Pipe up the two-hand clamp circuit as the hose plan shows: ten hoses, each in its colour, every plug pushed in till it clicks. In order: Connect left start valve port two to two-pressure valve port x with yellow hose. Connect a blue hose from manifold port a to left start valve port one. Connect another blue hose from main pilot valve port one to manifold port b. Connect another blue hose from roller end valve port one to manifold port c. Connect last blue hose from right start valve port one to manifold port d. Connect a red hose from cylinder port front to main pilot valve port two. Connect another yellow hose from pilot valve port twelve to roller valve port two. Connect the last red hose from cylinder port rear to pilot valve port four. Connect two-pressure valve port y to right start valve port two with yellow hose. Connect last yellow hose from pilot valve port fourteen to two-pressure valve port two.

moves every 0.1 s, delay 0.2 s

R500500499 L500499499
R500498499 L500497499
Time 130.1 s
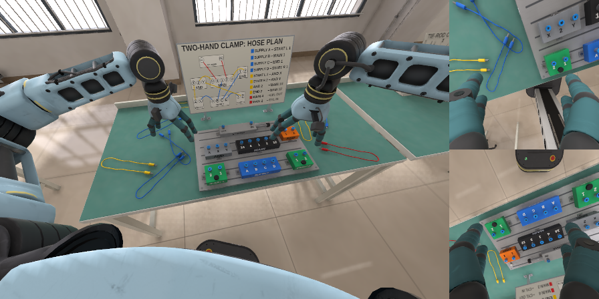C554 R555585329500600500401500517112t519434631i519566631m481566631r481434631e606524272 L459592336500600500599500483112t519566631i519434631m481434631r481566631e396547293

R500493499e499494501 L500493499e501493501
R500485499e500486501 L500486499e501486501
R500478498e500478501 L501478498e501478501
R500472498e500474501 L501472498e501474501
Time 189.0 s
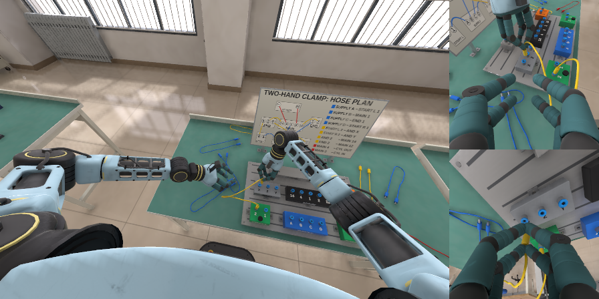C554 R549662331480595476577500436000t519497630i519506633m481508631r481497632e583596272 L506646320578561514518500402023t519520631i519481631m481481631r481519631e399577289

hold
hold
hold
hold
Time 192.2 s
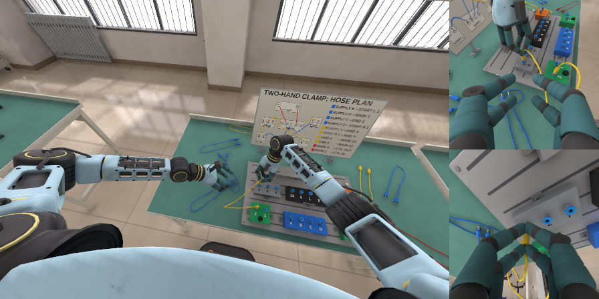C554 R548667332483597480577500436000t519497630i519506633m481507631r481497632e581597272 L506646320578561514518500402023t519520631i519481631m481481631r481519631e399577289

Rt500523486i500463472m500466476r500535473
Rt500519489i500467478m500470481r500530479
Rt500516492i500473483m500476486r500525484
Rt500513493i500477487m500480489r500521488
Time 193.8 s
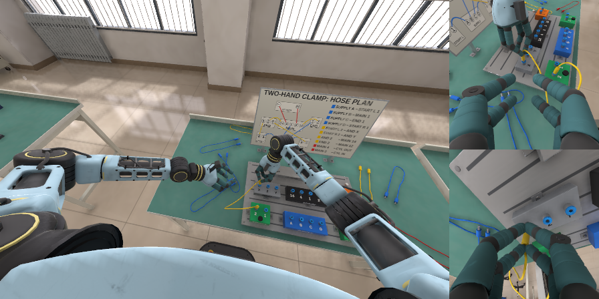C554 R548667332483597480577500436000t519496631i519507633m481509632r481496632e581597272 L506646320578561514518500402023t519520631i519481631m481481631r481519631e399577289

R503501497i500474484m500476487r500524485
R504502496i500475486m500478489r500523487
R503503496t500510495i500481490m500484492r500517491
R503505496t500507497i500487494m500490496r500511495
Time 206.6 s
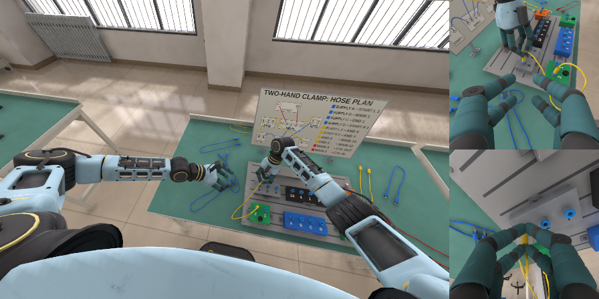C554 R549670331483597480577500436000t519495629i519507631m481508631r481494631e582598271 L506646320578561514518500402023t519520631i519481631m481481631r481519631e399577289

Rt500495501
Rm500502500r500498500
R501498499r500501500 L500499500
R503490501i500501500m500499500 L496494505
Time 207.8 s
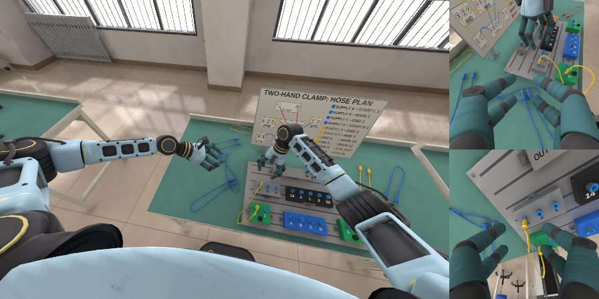C554 R552651335483597481577501436051t519466631i519534631m481534631r481467631e587593273 L493630339578561514518500402023t519519631i519481631m481481631r481519631e394567288

R503472500
R505470500 L500498500
R507467500
R509469499
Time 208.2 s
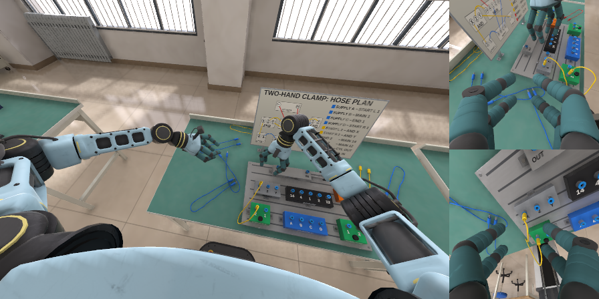C554 R553641335483597481577501436052t519466631i519534631m481534631r481467631e589591273 L491626342578561514518500402023t519519631i519481631m481481631r481519631e393566287

R509473499
R507483499
hold
hold
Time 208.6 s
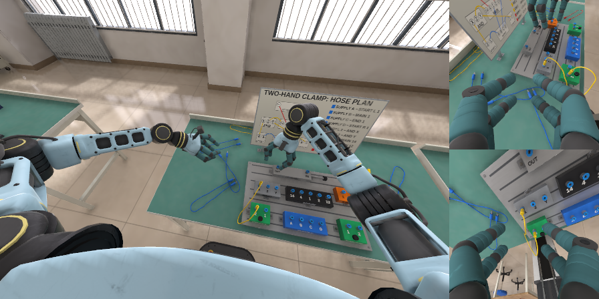C554 R556631335483597481577501436052t519466631i519534631m481534631r481467631e592589274 L491626342578561514518500402023t519519631i519481631m481481631r481519631e393566287

hold
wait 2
B501499500
B506493500
B516482500
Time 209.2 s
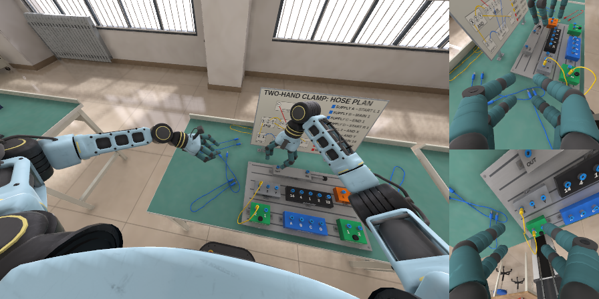C554 R556631335483597480577500436052t519466631i519534631m481534631r481467631e592588275 L491626342578561514518500402023t519519631i519481631m481481631r481519631e393566288

B526471501
B531465501
R506502502 B531465500
B526470500
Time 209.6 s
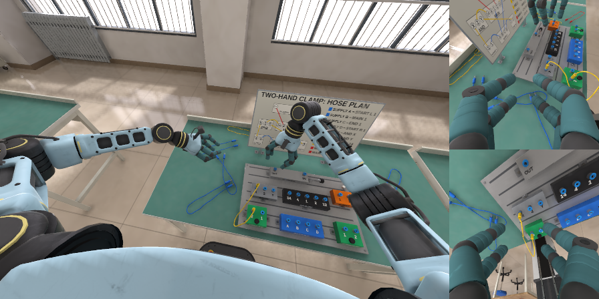C554 R557631336484597481577500436052t519466631i519534631m481534631r481467631e596588277 L492626343578560514518500402023t519519631i519481631m481481631r481519631e398566291

B517481500
hold
hold
hold
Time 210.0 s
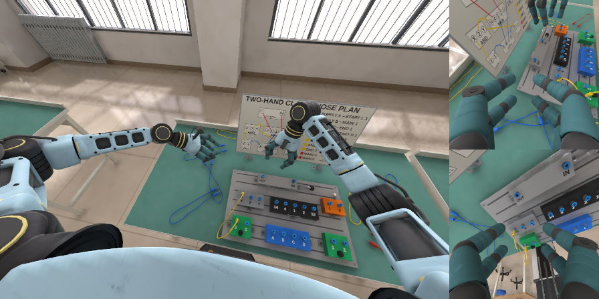C554 R554632334483596480577501436052t519466631i519534631m481534631r481467631e588588272 L489627341578561514518500402023t519519631i519481631m481481631r481519631e389565285

hold
hold
hold
hold
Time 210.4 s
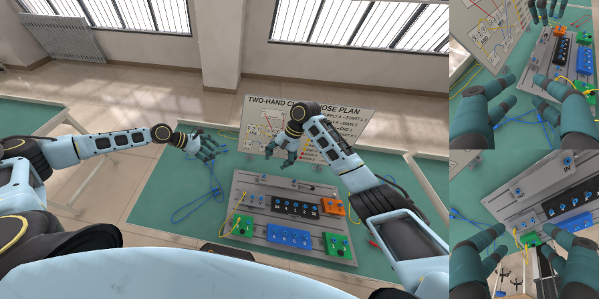C554 R556631336484597481577500436052t519466631i519534631m481534631r481467631e593588275 L491626343578560514518500402023t519519631i519481631m481481631r481519631e395566288

hold
hold
hold
hold
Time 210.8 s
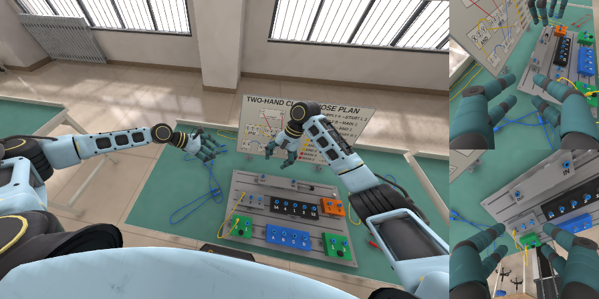C554 R556631335483597480577501436052t519466631i519534631m481534631r481467631e591588274 L490626342578561514518500402023t519519631i519481631m481481631r481519631e393566287

hold
L502501498500505502500
L503503496500510505500
L504505495500518510500
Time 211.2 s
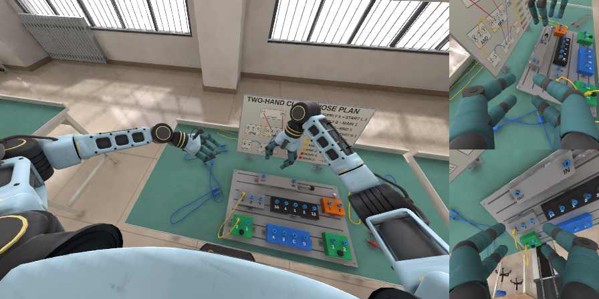C554 R556631335483597480577500436052t519466631i519534631m481534631r481467631e591588274 L491627342578561514518500402023t519519631i519481631m481481631r481519631e393566288

L506509494500525514500
L508511492501532517500
L510513490503537519500
L509514488507540520500e542495532
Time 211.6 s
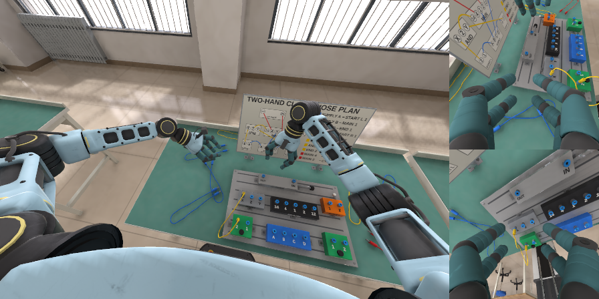C554 R556631335483597481577500436052t519466631i519534631m481534631r481467631e592588275 L492629341571570496493501400023t519519631i519481631m481481631r481519631e401567295

L509515487509541520500
L507516486512541519500
L506516486514542517500
L505517485515542515500
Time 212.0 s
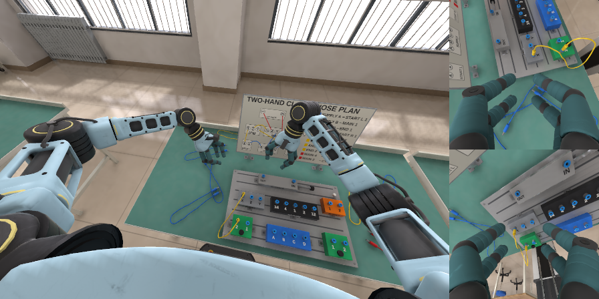C554 R556631335483597480577500436052t519466631i519534631m481534631r481467631e591588274 L494635336544585473447501415023t519519631i519481631m481481631r481519631e415566305

L504517485516542512500
L503518486516543509500e526498509
L501519486515544506500e521497507
L500520486514544503500
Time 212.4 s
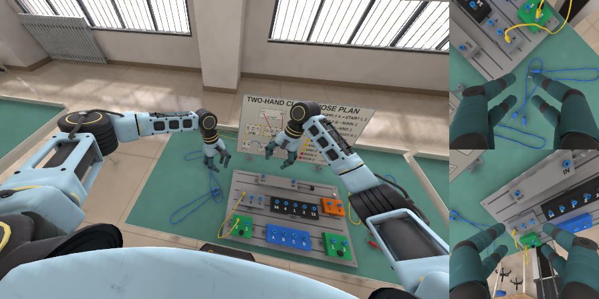C554 R556631335483597480577500436052t519466631i519534631m481534631r481467631e591589274 L495642331514596475411501454023t519519631i519481631m481481631r481519631e425565310

R499498498500499499500t500506500i500494500m500494500r500506500 L500520487512544501500
R494495497501495499500t500512500i500488500m500488500r500512500 L500520488509545500500
R488491496503489498500t500512500i500488500m500488500r500512500 L499521489507546499500
R479484494506479497500t500512500i500488500m500488500r500512500 L499524491505546498500e508506500
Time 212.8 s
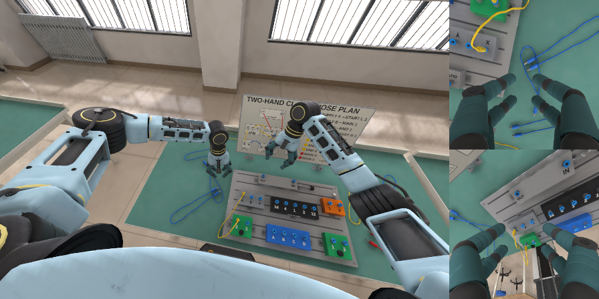C554 R555631335484597480578500437047t519469631i519532631m481532631r481469631e591588275 L495650327499599488400500508023t519519631i519481631m481481631r481519631e429566311

R472477492508471496500t500504499i500495499m500494499r500505499e497489510 L499528492504545498500e509507500
R463471488510463496500t500515495i500478492m500478492r500522492e502477514 L500535492503543497500e511512499
R459467486512458496500t500504500i500495500m500495500r500505500e507466518 L501541493503538497500
R456466483513455498500t500512496i500482493m500483493r500517493e508461518 L501545494503528497500
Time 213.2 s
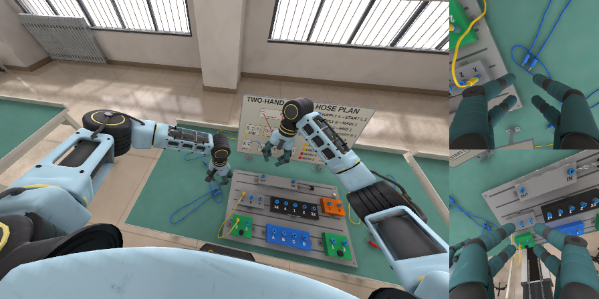C554 R548625333493599485592501460022t519481631i519520631m481520631r481481631e591585277 L495659324496600495421500561023t519519631i519481631m481481631r481519631e432569311

R456466481514454500500t500497502i500505503m500505503r500495503e502469515 L501546495503518497500
R456466479515454503500e500480509 L501539497502510498500
R456466478517455505500r500492504e499488505 L500529498501505498500
R456467476519457509500 L500516498501502499500
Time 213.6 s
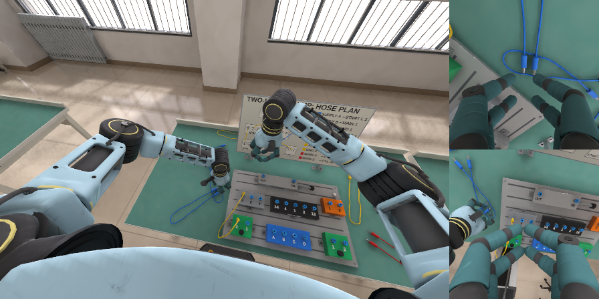C554 R531611327499600503597500522007t519488630i519511629m481511629r481489629e593574283 L496677323499600499447500585023t519519631i519481631m481481631r481519631e437576309

R455469475520459513500
R456472474522462518500
R458475474522465523500e515518483 L500500499
R463480476521470526500e518524476
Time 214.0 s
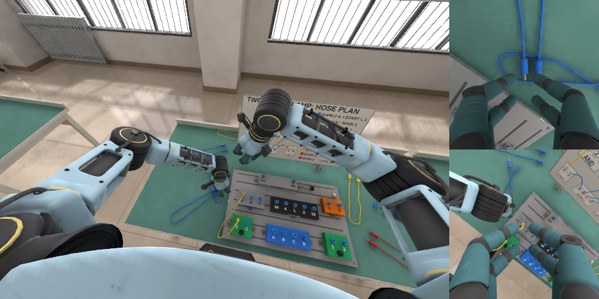C554 R514600319479595523573500568013t519485631i519515631m481515631r481485631e594573282 L496681323500600500449500586023t519519631i519481631m481481631r481519631e438579308

R469483479518475526500
R476488484514482522500
R483491488509487516500
R490495494505493510500
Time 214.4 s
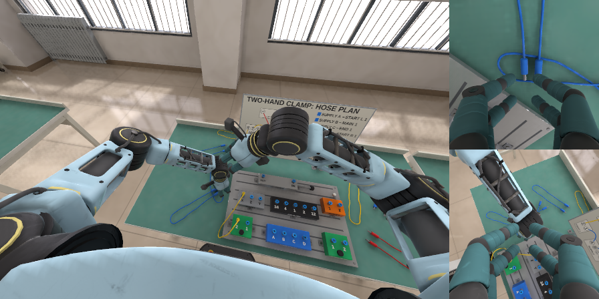C554 R502594311444577530547500588013t519485631i519515631m481515631r481485631e600580274 L496681323500600500449500586023t519519631i519481631m481481631r481519631e438579308

hold
hold
hold
hold
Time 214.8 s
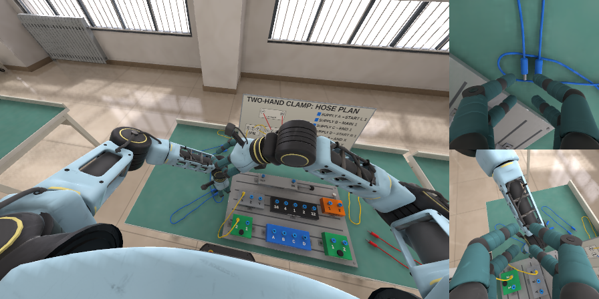C554 R499592310436571530542500591013t519485631i519515631m481515631r481485631e601583272 L496681323500600500449500586023t519519631i519481631m481481631r481519631e438579308

hold
hold
R499500498
hold
hold
L499499499
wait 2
L501508497500498500500
L502515495500497500500
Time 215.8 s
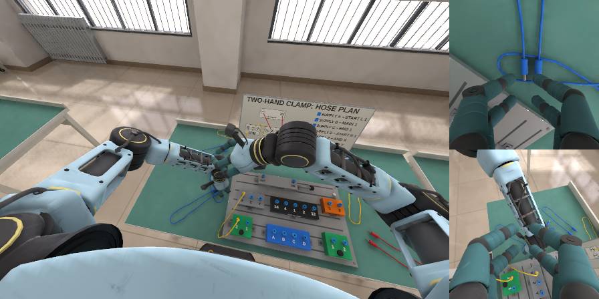C554 R499592310436571530542500591013t519485631i519515631m481515631r481485631e601583272 L496681323500600500449500586023t519519631i519481631m481481631r481519631e438579308

L502518495500497500500
L501515497500497500500
L500511500
L498508502
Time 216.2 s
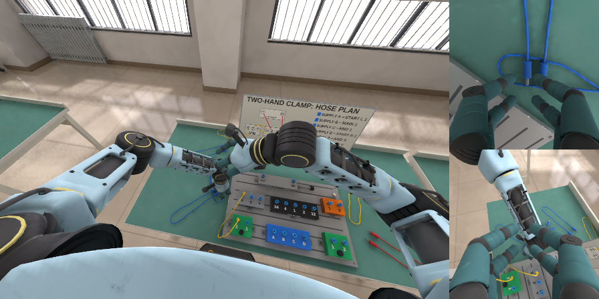C554 R499592310436571530542500591013t519485631i519515631m481515631r481485631e601583272 L496687322499600499446500584023t519519631i519481631m481481631r481519631e440583306

L497507503
L497507502t500496500i500505500m500504500r500496500
L498506501
Lm500504500r500496500
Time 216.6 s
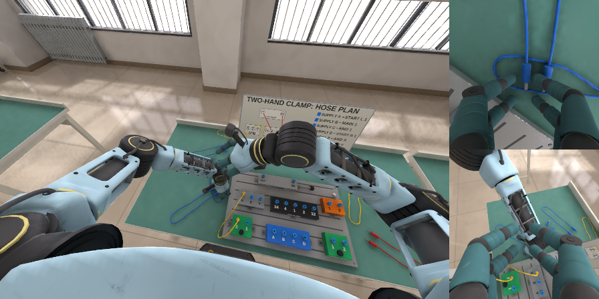C554 R499592310436571530542500591013t519485631i519515631m481515631r481485631e601583272 L496690323499600499445500583021t519518630i519481631m481482631r481519631e441584305

Lt500496500i500505500m500504500r500496500
Lm500504500r500496500
Lt500496500i500504500m500504500r500496500
Lt500496500i500504500m500504500r500496500
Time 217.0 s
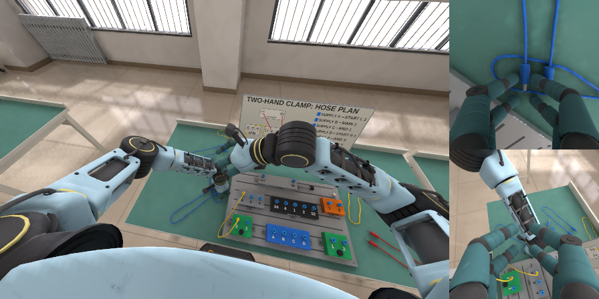C554 R499592310436570530542500591013t519485631i519515631m481515631r481485631e601583272 L496690323500600500445500583011t519514631i519486631m481486631r481515631e441585306

Lt500501500i500499500m500504500r500496500
Lm500504500r500496500
Lm500498500r500496500
hold
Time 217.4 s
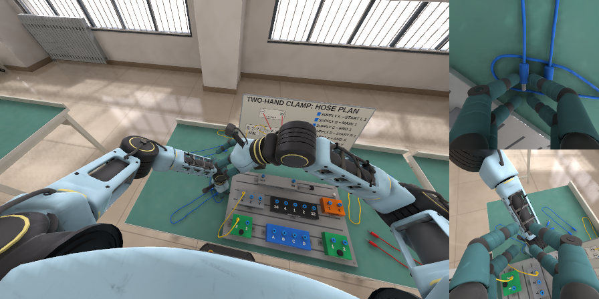C554 R499592310436571530542500591013t519485631i519515631m481515631r481485631e601583272 L496690323500600499445500583011t519513631i519486631m481490631r481510630e441585306

Lr500496501
hold
Lr500496501
Lt500497499i500506498m500506498r500495498
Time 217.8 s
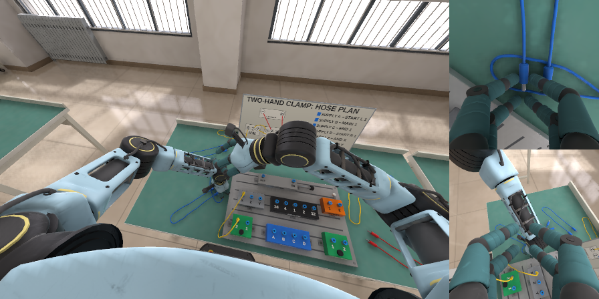C554 R499592310436571530542500591013t519485631i519515631m481515631r481485631e601583272 L496690324500600500445500583012t519514631i519485631m481488631r481507631e441585306

R500500499 Lt500490496i500517493m500517493r500486492
Lt500483492i500526486m500525486r500477485
Lt500483492i500525486m500524486r500478485
L500500498i500524487
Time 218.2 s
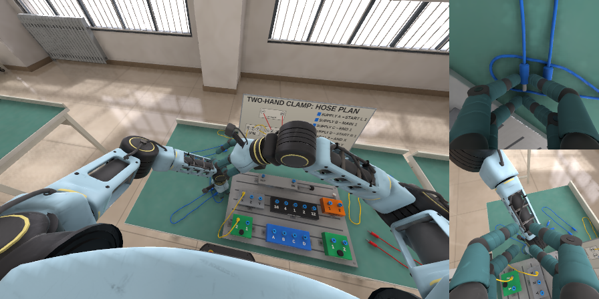C554 R499592310436571530542500591013t519485631i519515631m481515631r481485631e601583272 L496690323499600500445500583006t519512629i519489629m481492629r481503629e441585305

L500492498
L499482498500499500500
L497469500500494501500
L495460501499487502500e485477510
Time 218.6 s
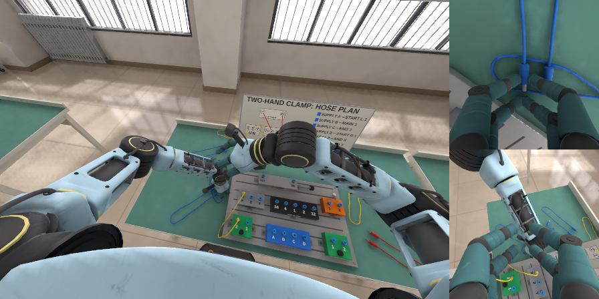C554 R499593310436571530542500591013t519485631i519515631m481515631r481485631e601583271 L496688323499600500445500583006t519511629i519489629m481492629r481503629e440583306

L490460503497475503500e483478508
L486464504496464503500e482482505
L484472506496456503500e480488501
L483479507496453502500e481493499
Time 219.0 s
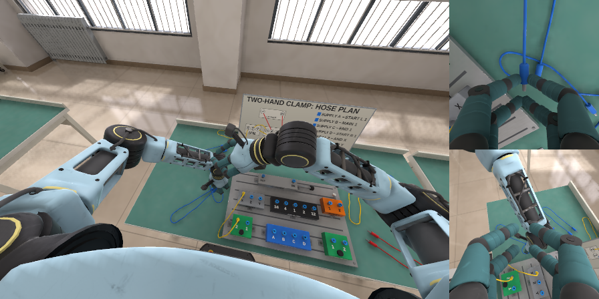C554 R499593310436570530542500591013t519485631i519515631m481515631r481485631e601583272 L493675324497600497425500566006t519511629i519489629m481492629r481503629e433576309

L483485508496452502500e481496497
L483488509496452501500e481497496
L482489511496452500500e481498495
R499501499 L480489513495452500500e480497494
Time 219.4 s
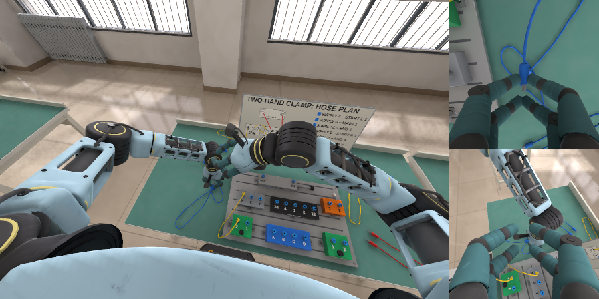C554 R499592310436571530542500591013t519485631i519515631m481515631r481485631e601583271 L486668327500600490400500504006t519511629i519489629m481492629r481503629e426573308

R497507502 L479489515493452498500e478497493
R494514507 L476488516491453496500
R489526513 L472487519488455493500
R484537520 L469486521486457489500
